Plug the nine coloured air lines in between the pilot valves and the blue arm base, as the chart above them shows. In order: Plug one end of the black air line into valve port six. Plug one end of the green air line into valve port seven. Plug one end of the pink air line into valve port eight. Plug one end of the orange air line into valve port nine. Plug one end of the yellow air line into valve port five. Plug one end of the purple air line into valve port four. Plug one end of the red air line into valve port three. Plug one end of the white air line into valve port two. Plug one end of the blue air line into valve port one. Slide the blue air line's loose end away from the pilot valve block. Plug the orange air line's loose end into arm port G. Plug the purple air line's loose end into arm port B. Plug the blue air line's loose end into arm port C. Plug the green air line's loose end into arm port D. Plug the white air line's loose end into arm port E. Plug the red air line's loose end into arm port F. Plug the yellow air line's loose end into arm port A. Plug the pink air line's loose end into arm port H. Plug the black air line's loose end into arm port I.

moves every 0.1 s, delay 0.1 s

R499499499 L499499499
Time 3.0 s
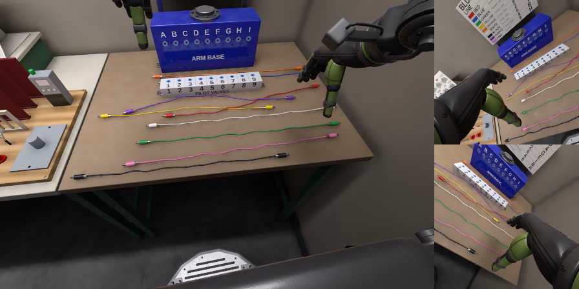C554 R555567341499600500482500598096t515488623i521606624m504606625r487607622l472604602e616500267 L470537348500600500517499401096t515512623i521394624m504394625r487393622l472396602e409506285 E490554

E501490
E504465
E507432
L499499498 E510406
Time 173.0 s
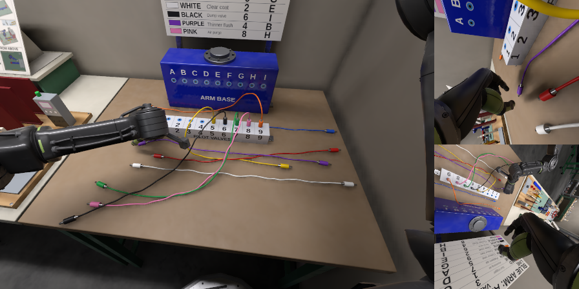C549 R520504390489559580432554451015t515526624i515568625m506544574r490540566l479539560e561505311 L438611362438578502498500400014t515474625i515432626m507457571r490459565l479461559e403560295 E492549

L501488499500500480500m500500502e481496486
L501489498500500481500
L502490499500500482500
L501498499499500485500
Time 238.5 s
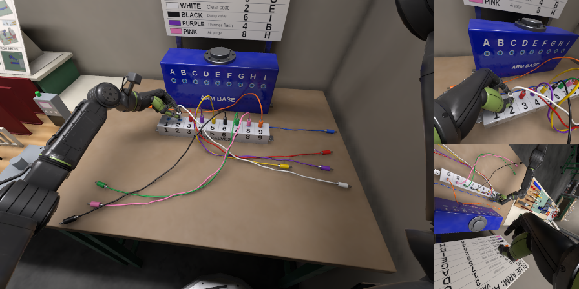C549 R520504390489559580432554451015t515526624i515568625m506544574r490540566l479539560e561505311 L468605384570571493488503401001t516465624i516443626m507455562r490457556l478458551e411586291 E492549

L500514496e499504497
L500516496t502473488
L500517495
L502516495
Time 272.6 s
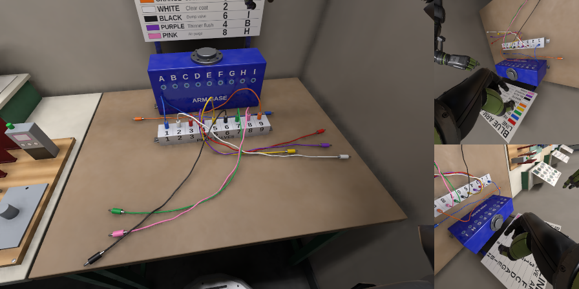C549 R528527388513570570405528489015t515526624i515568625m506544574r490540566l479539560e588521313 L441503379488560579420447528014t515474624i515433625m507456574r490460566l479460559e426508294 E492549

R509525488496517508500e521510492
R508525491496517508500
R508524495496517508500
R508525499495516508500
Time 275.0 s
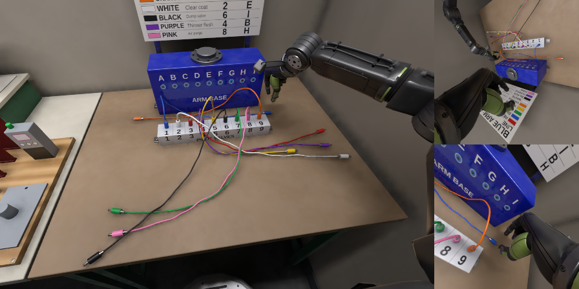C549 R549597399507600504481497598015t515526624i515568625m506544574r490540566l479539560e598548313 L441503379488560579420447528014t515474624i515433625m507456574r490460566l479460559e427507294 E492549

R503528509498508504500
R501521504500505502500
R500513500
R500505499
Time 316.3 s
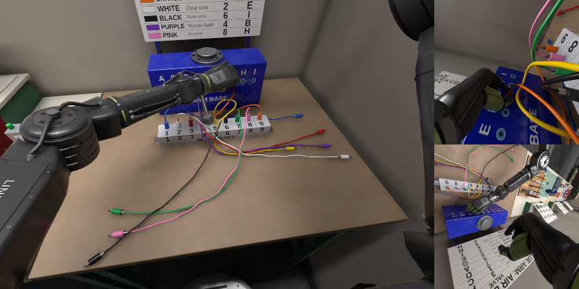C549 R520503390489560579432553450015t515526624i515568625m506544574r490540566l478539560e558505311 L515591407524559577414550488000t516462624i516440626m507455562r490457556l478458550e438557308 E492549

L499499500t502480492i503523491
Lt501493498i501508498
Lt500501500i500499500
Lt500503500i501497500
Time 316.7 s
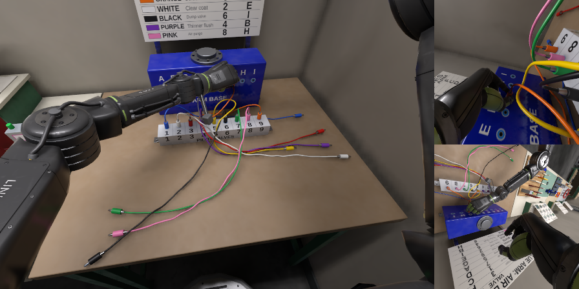C549 R520503390489560579431553450015t515526624i515568625m506544574r490540566l478539560e558505312 L515591407524560577414550488001t516463624i516439626m507455562r490457556l478458550e439557309 E492549

Lt500505500i500495500
Lt499510500i499492499m500501505r500502504l500501503
Li499495499m500502507r500501504
Lt499505500i499498499m500501508r500502507l501502506
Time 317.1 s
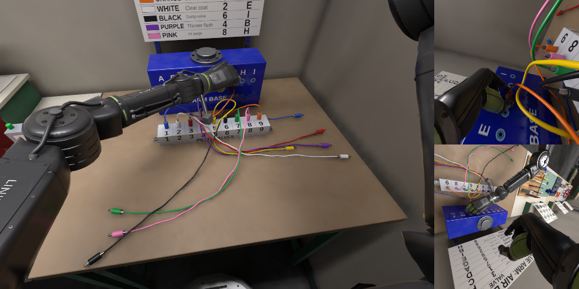C549 R520503390489560579432553450015t515526624i515568625m506544574r490540566l478539560e558505311 L515591407524560577414550488011t516471624i516433626m507456565r490458558l478459552e439557308 E492549

Lm499500507l501501503
Lm500500502r500500504
R500500497 L499498498m500500502r500500502l500500502
R503502494500502501500 L498495495m500500502r500500502
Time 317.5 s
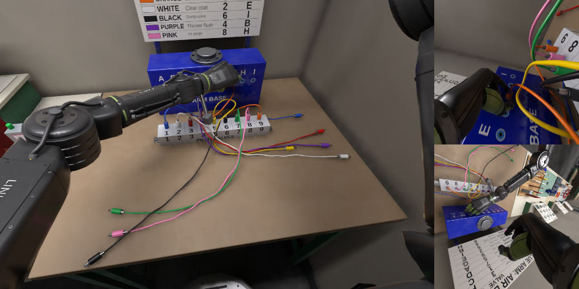C549 R520503390489560579431553450015t515526624i515568625m506544574r490540566l478539560e558505311 L515591407524560577414550488014t515474624i515432625m506456572r490459564l479460556e439557309 E492549

R507505489500505502500 L497491490
R513509482500508503500e547515501 L495486484r500500502l500500502
R517512476500509504500 L494481478m500500501
R521515471499511505500 L491477473500501502500
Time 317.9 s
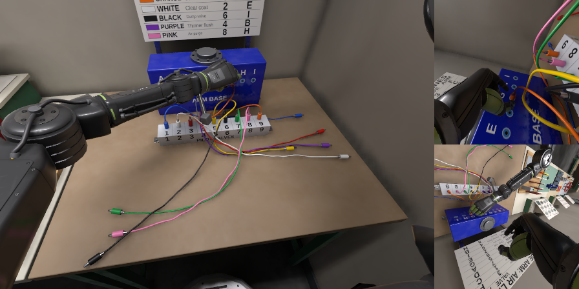C549 R525506385494560580426551456015t515526624i515568625m506544574r490540566l478539560e572509312 L513587402524560577414550488014t515474624i515432625m506457574r490459566l478460559e433555308 E492549

R523517468499513506500 L489473467500502504500
R524517467499514506500 L485469463500502507500
R522517469498513506500 L483467460500503509500
R517513475498510505500 L481465458500504510500
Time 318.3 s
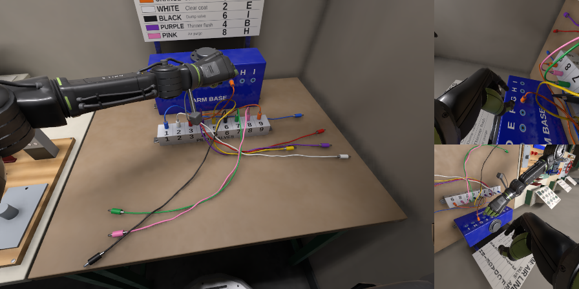C549 R536514372505560580415544472015t515526624i515568625m506544574r490540566l478539560e594517308 L508575388521561577410543491014t515474624i515432625m506457574r490459566l478460559e419543304 E492549

R511508483499507503500 L480466458500504510500
R506504490e510502493 L479466460500504511500
L477465463500505511500
L473463470500505513500
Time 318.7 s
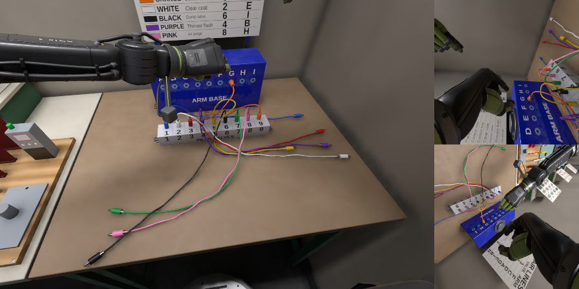C549 R541518367509562578411540479015t515526624i515568625m506544574r490540566l478539560e603521303 L500561371517562576404529497014t515474624i515432625m506457574r490459566l478460559e411518294 E492549

L468463478500506515500
L465462485501506516500
L464462489501506516500e526455457
L464462490501506516500e513472466
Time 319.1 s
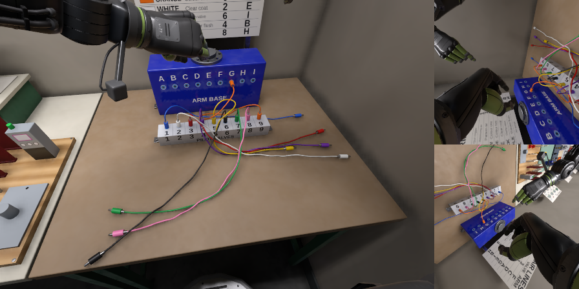C549 R541517367509562578411540479015t515526624i515568625m506544574r490540566l478539560e603521303 L487547363510564576401509506014t515474624i515432625m506457574r490459566l478460559e416490274 E492549

L461462490500506517500e499485473
L458462491500505518500e494491477
L457462492501505519500e494495483
L460462498501506518500e493501493
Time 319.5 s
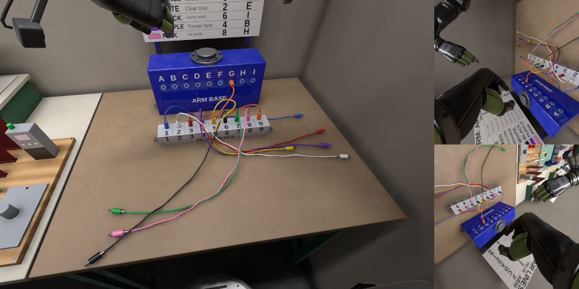C549 R540518367509562578411540478015t515526624i515568625m506544574r490540566l478539560e603521303 L471531359502564577402484515014t515474624i515432625m506457574r490459566l478460559e417482261 E492549

L463463509501506516500e493508509
L464466520501505514500e496513523
L465468529501504513500e502517534
L467471531500503513500e509519540
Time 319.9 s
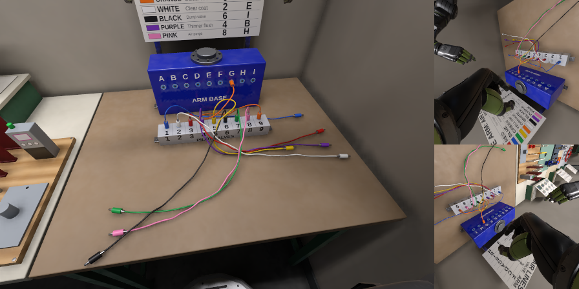C549 R541517367509562578411540478015t515526624i515568625m506544574r490540566l478539560e603521304 L455516365495562578410463523014t515474624i515432625m506457574r490459566l478460559e414485263 E492549

L471474528500503511500e515520540
L476476524501503509500e523518538
L481481518501502508500e529517533
L486486512501501506500e531515529
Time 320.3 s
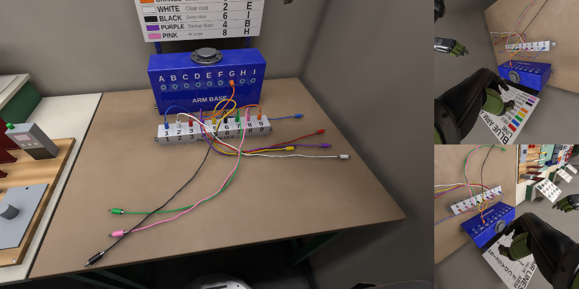C549 R541518367509562578411540478015t515526624i515568625m506544574r490540566l478539560e603521303 L443506376490561579418450528014t515474624i515432625m506457574r490459566l478460559e420493279 E492549

L492492506
hold
L499498499501500501500
hold
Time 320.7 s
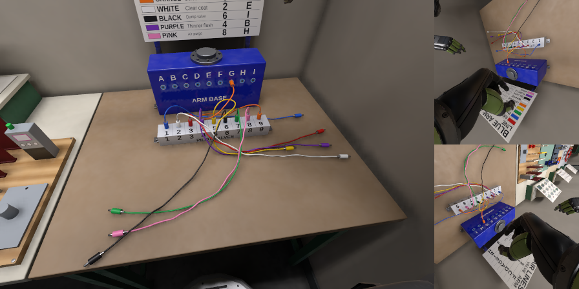C549 R541517367509562578411540478015t515526624i515568625m506544574r490540566l478539560e603521303 L440503379488560579420447528014t515474624i515432625m506457574r490459566l478460559e428497287 E492549

hold
L499500498500500500500
R499499500
R499498500
hold
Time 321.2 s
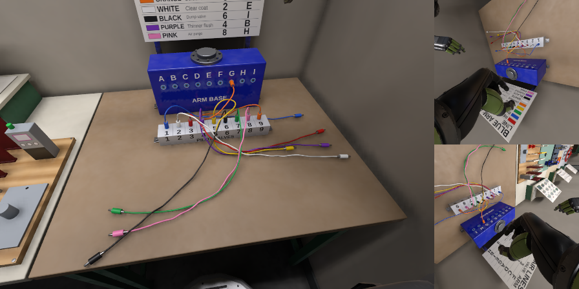C549 R541517367509562578411540478015t515526624i515568625m506544574r490540566l478539560e603521303 L440503379488559579420447528014t515474624i515432625m506457574r490459566l478460559e428497287 E492549

R499498499
L500499498
hold
B500501502
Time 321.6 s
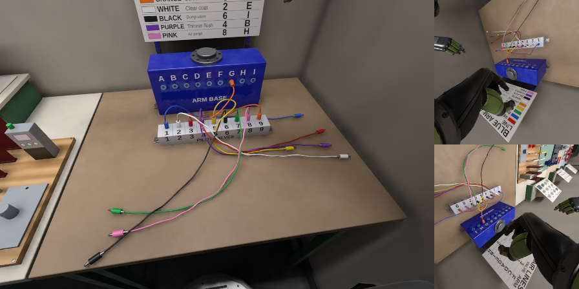C549 R540517367509562578411540478015t515526624i515568625m506544574r490540566l478539560e603521303 L440503379488559579420447528014t515474624i515432625m506457574r490459566l478460559e428497287 E492549

B501507513
B502517531
R494499498500501500500 B502526548
B502532559
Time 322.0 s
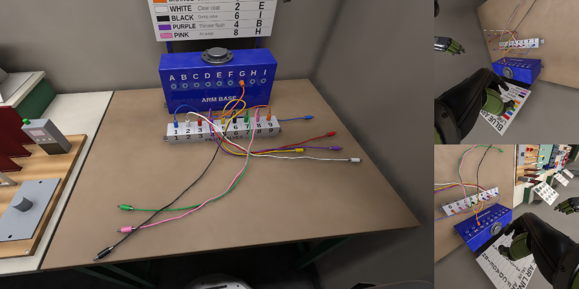C549 R540517367509562578411539478015t515526624i515568625m506544574r490540566l478539560e603521302 L440503379487559579421446528014t515474624i515432625m506457574r490459566l478460559e428497289 E492549

B503533562
B503531557
B502524545
R508499498 B501515527
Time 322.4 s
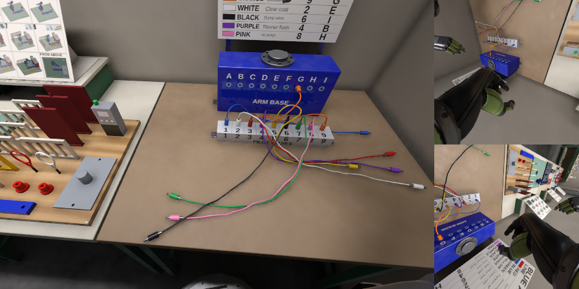C549 R540517367510562578411540479015t515526624i515568625m506544574r490540566l478539560e607521301 L440504379488560579420447528014t515474624i515432625m506457574r490459566l478460559e432497288 E492549

hold
hold
hold
hold
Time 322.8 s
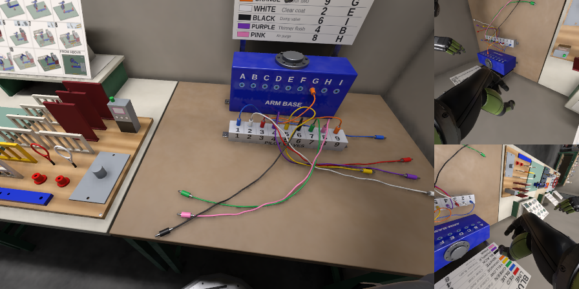C549 R541517367509562578411540479015t515526624i515568625m506544574r490540566l478539560e603521303 L441503379488559580420446528014t515474624i515432625m506457574r490459566l478460559e429497287 E492549

hold
hold
hold
hold
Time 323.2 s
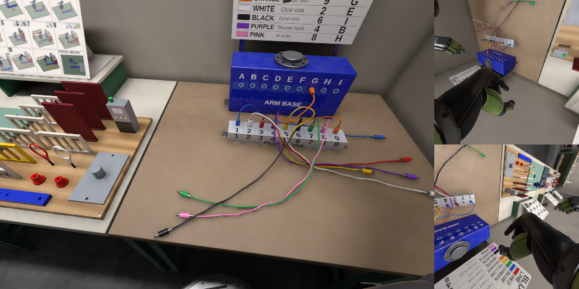C549 R540517367509562578411540479015t515526624i515568625m506544574r490540566l478539560e603521303 L440503379488560579420447528014t515474624i515432625m506457574r490459566l478460559e429497287 E492549

hold
R501499499
R499499499 E494501
E475501
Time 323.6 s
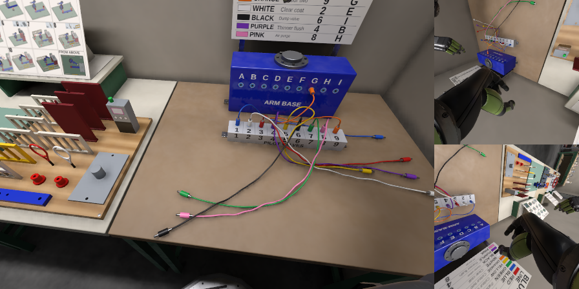C549 R540517367509562578411540479015t515526624i515568625m506544574r490540566l478539560e603521303 L440503379488559579420447528014t515474624i515432625m506457574r490459566l478460559e428497287 E492549

E450501
E432500
E436500
E457500
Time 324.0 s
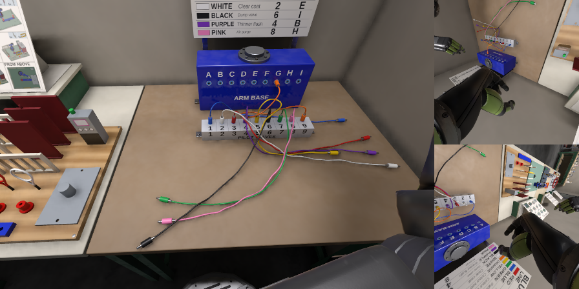C549 R513517372494562578417540462015t515526624i515568625m506544574r490540566l478539560e587521322 L412503364472560575416447511014t515474624i515432625m506457574r490459566l478460559e419497271 E480549

hold
hold
hold
hold
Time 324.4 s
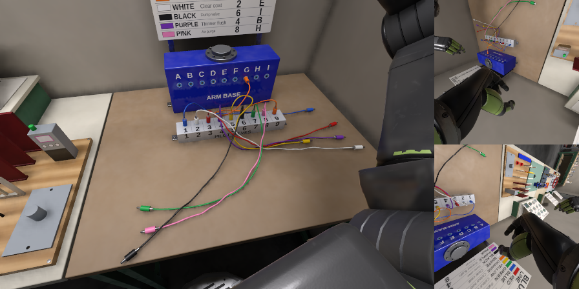C549 R498517372485562577421540453015t515526624i515568625m506544574r490540566l478539560e577521331 L399503353464560572416447502014t515474624i515432625m506457574r490459566l478460559e416497262 E474549

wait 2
R503501498500503501500
R507504498499506502500
R512509498498511504500
R517513498497514506500
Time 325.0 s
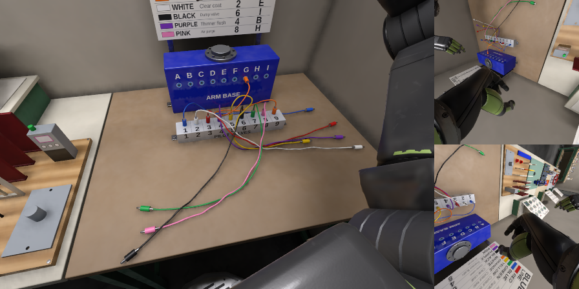C549 R499518372487562577419538456015t515526624i515568625m506544574r490540566l478539560e578522331 L399503353464560572415447502014t515474624i515432625m506457574r490459566l478460559e416497262 E474549

R520516498497517506500
R522518498497518507500
R526521498497518507500
R530524498496517507500
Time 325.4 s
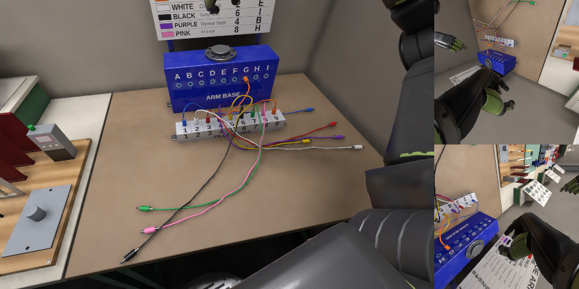C549 R508525372500565576407529475015t515526624i515568625m506544574r490540566l478539560e587527328 L399503353464559572416447502014t515474624i515432625m506457574r490459566l478460559e416497262 E474549

R533526498496517506500
R534526499497518506500
R535527499497518507500
R535527498496518507500
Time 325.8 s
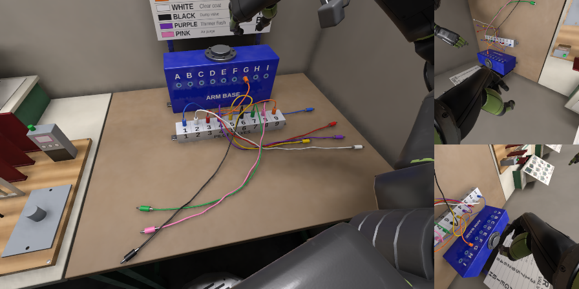C549 R522537372513570571402519499015t515526624i515568625m506544574r490540566l478539560e600535322 L399503353464560572416447502014t515474624i515432625m506457574r490459566l478460559e416497262 E474549

R535527498496518506500
R534528499497518506500
R534528499497517506500
R535527498496517506500
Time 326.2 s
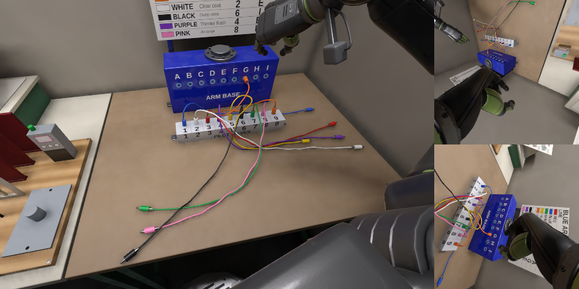C549 R537550372523575562404509525015t515526624i515568625m506544574r490540566l478539560e611542312 L399503353464560572416447502014t515474624i515432625m506457574r490459566l478460559e415497262 E474549

R536527498496518507500
R536527499497518507500
R535527499497518506500
R535527499497518506500
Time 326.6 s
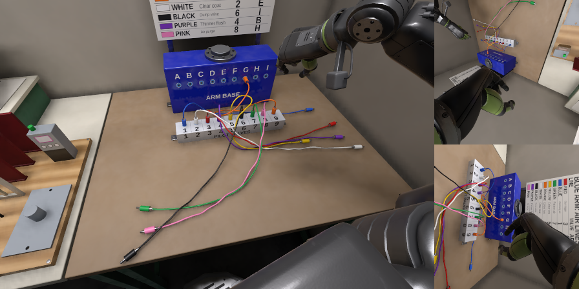C549 R553562372530581550413502549015t515526624i515568625m506544574r490540566l478539560e619547299 L399503353464560572416447502014t515474624i515432625m506457574r490459566l478460559e415497262 E474549

R535527499497517506500e511508474
R535527499497517506500e509509476 Le501500501
R536527500496518507500
R536527500497518507500
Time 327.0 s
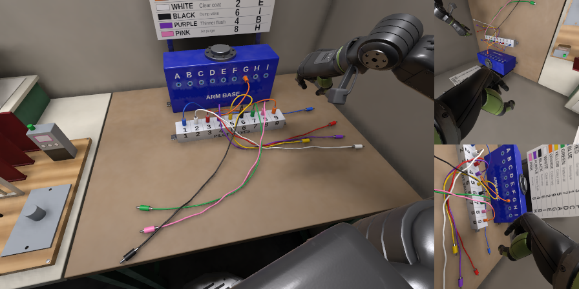C549 R569575371534586537429498570015t515526624i515568625m506544574r490540566l478539560e624550288 L398503354464560572416447502014t515474624i515432625m506457574r490459566l478460559e416497263 E474549

R536528499497518506500
R536527499497518506500
R535526499496518506500
R534525499496517506500
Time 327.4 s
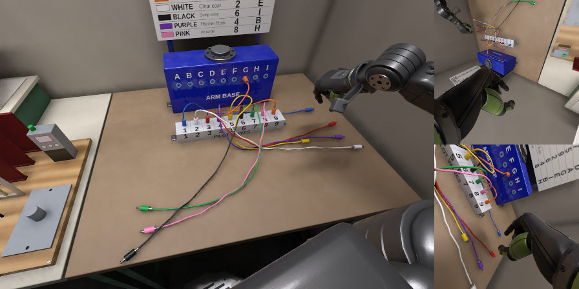C549 R584588372533591523451495587015t515526624i515568625m506544574r490540566l478539560e626552280 L398503354464559572416447502014t515474624i515432625m506457574r490459566l478460559e415497262 E474549

R530522499497518506500e501503493
R527519499497518506500e501504495
R523517499497517506500e500503499 L499499498
R521516500497517506500
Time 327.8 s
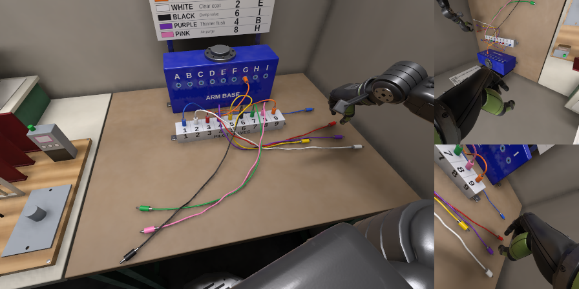C549 R597598371528595510476497597015t515526624i515568625m506544574r490540566l478539560e627553277 L398503354464560572416447502014t515474624i515432625m506457574r490459566l478460559e415497263 E474549

R516518500498514505500
R510520499499509503500
R505517498500504501500
R501511498500501500500
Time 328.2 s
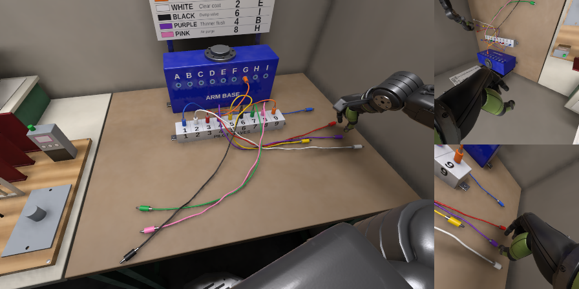C549 R604607371522598501495500600015t515526624i515568625m506544574r490540566l478539560e627553277 L398503354464559572416447502014t515474624i515432625m506457574r490459566l478460559e415497263 E474549

R500505498
R499501499500500500500
hold
hold
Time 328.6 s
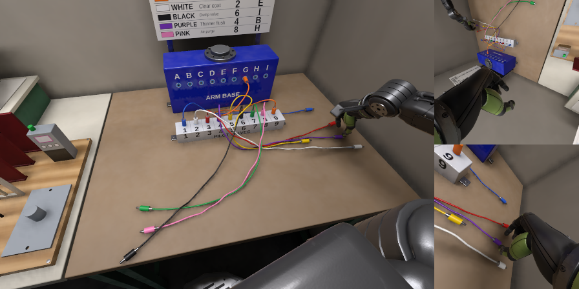C549 R605610371522598501497500600015t515526624i515568625m506544574r490540566l478539560e627552277 L398503354464559572416447502014t515474624i515432625m506457574r490459566l478460559e415497263 E474549

R499500499500500496500
R498502499501500492500
R497504498501499487500
R496505498501499483500
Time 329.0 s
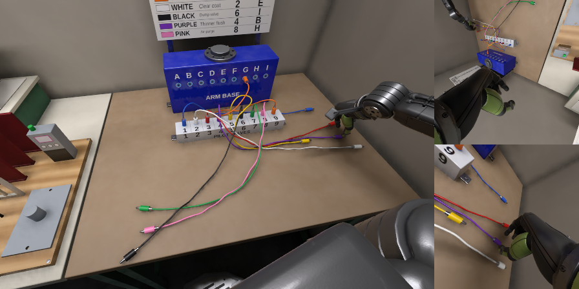C549 R605611371529596501497500600015t515526624i515568625m506544574r490540566l478539560e626552279 L398503354464559572416447502014t515474624i515432625m506457574r490459566l478460559e415497263 E474549

R496506498501499482500
R495506499501499482500
R496508499501500482500
R497509499501500482500
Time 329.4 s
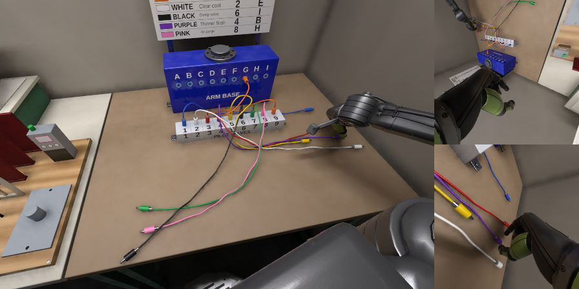C549 R604614371553585503495500600015t515526624i515568625m506544574r490540566l478539560e625551286 L398503354464560572416447502014t515474624i515432625m506457574r490459566l478460559e415497263 E474549

R497510498501499484500
R497510498501499487500
R498508499501500492500
R500505499
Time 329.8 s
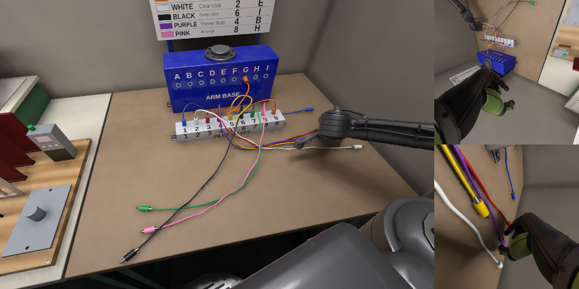C549 R604619371570571504495500600015t515526624i515568625m506544574r490540566l478539560e621551295 L398503354464560572416447502014t515474624i515432625m506457574r490459566l478460559e415497262 E474549

R500502498
hold
hold
hold
R500501499
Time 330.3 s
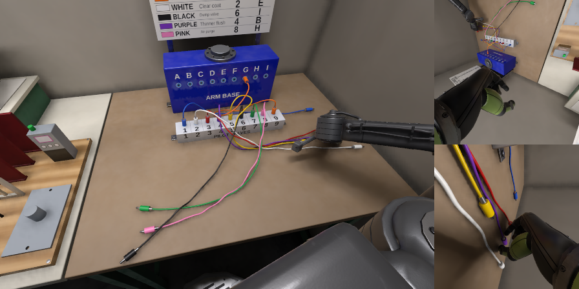C549 R604620371571570504495499600015t515526624i515568625m506544574r490540566l478539560e621551296 L398503353464559572416447502014t515474624i515432625m506457574r490459566l478460559e415497262 E474549

R500502499
R500502499t501501501
Rt502504500i501497500r500500499l500500499
R500502499499500500500t503511498i502491498m500500497r500500497l501500498
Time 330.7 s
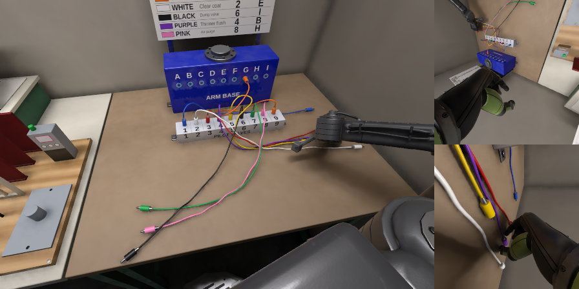C549 R604620371571570504495499600015t513526624i515568625m506544574r490540566l478539560e621551297 L398503354464559572415447502014t515474624i515432625m506457574r490459566l478460559e416497263 E474549

Rt503515496i502486497l501500497
Rt502509498i502490498m500500497r500500497
Rt501500500i501496500m500500497r500500497l501501497
Rt500492502i500504501m500500497r500500497
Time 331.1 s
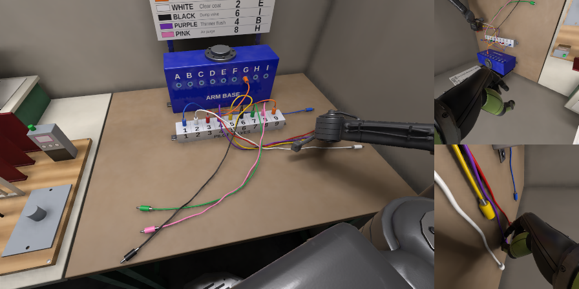C549 R604620372571570504495499600002t515536622i516562624m506544571r490540563l479539557e620551297 L398503354464560572416447502014t515474624i515432625m506457574r490459566l478460559e416497263 E474549

Rt500493502r500501499l500501499
Rt500493501m500500501r500501501l500500501
Ri500504501m500500503r500501502l500500502
R501501498
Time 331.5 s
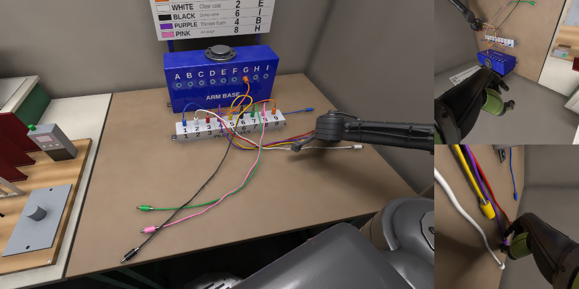C549 R604620372571570504495499600009t514529624i515563624m506544569r490541562l479540556e620551298 L398503354464559572416447502014t515474624i515432625m506457574r490459566l478460559e416497263 E474549

R501500498m500500503r500500502l500500502
hold
hold
Rt501505500i500499500r500500501
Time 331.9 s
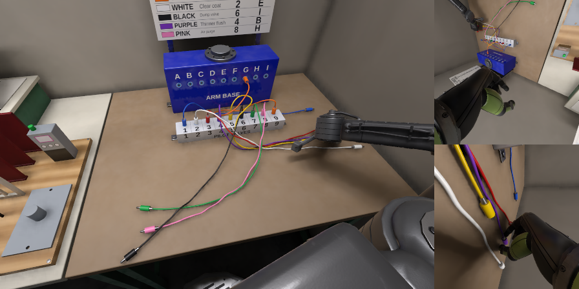C549 R604620371571570504495500600011t514527624i515564624m506543572r490541564l479540558e621551297 L398503354464559572416447502014t515474624i515432625m506457574r490459566l478460559e416497263 E474549

Rt501513498i501491498m500500499r500500499l500500499
Rt503522494i503481494m500500497r500500497l500500498
Rt503526490i504475490
Rt503521491m500500497r500500497l501501498
